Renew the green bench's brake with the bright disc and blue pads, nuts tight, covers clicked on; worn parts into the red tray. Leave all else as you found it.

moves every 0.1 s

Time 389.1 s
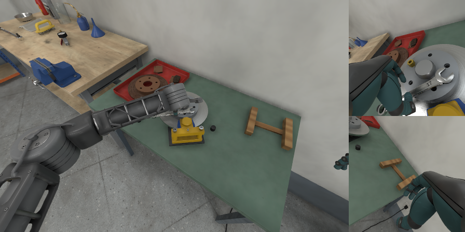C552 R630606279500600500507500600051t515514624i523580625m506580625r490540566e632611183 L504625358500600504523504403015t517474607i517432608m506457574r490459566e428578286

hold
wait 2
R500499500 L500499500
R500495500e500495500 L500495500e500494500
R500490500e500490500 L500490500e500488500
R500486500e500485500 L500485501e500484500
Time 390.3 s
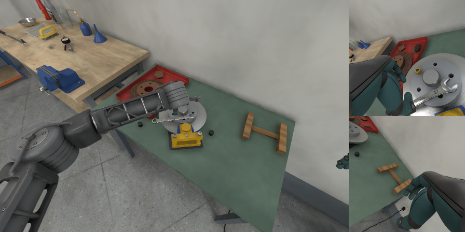C552 R630605279500600500507500600051t515514624i523580625m506580625r490540566e632610183 L503623358500600504523504403015t517474607i517432608m506457574r490459566e428577286

R500479500e500480500 L500479500e501480500
R500479500e500479500 L500479500e500479500
R500481500e500480499 L500481500e500479500
R500482500e500481499 L500482500e500481500
R500482500e499481500 L500482500e500482500
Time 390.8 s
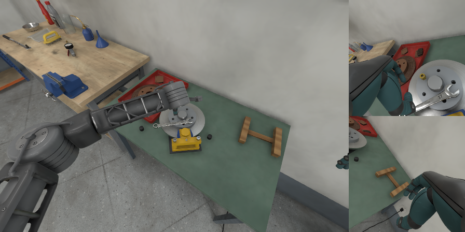C552 R630605279500600500507500600051t515514624i523580625m506580625r490540566e632610183 L503623358500600504523504403015t517474607i517432608m506457574r490459566e428577287

R500480500e499480500 L500480500e500480500
R500478500e500479500 L500478500e500478500
R500478500e501479500 L500478500e500478500
R500480500e500480500 L500480500e500480500
R500480500e500480500 L500480500e500480500
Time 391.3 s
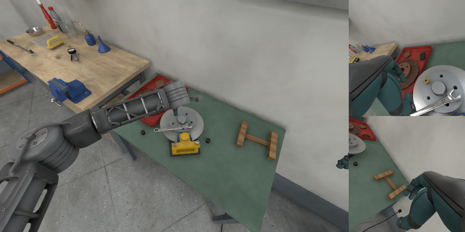C552 R630604279500600500507500600051t515514624i523580625m506580625r490540566e632610183 L503623358500600504523504403015t517474607i517432608m506457574r490459566e428577287

R500481500e499480499 L500481500e500480500
R500480500e500479500 L500480500e500479500
R500480500e500480500 L500480500e500480500
R500479500e500480500 L500479500e500480500
R500479500e500479500 L500479500e500479500
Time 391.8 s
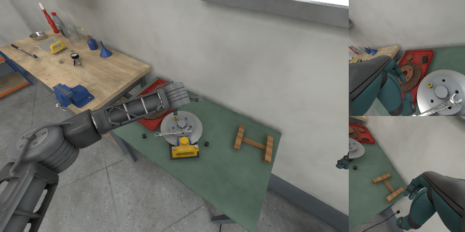C552 R630605279500600500507500600051t515514624i523580625m506580625r490540566e632610183 L503623358500600504523504403015t517474607i517432608m506457574r490459566e428577287

R500480500e500479500 L500480500e500479500
R500481500e500480500 L500481500e500480500
R500482500e499481499 L500482500e500482500
R500485500e497482498 L500485500e500482500
R500490500e498488498 L500490500e500487500
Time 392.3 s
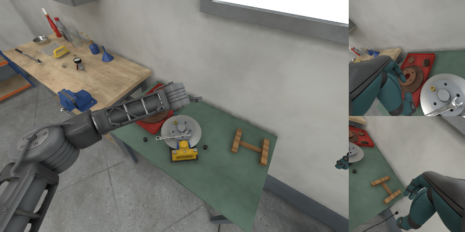C552 R630606279500600500507500600051t515514624i523580625m506580625r490540566e632611183 L503624358500600504523504403015t517474607i517432608m506457574r490459566e428578286

Re499494499 L500496500e500494500
hold
hold
R500499500
B501502498
B504506495
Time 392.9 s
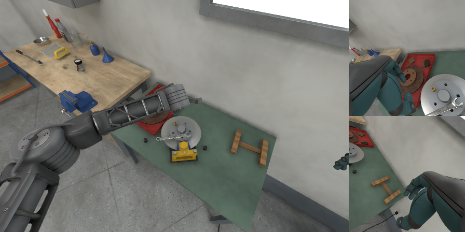C552 R630607279500600500507500600051t515514624i523580625m506580625r490540566e631611183 L503625358500600504523504403015t517474607i517432608m506457574r490459566e428578287

B507511490
B510517485
B513523481
B516529476
B519534472
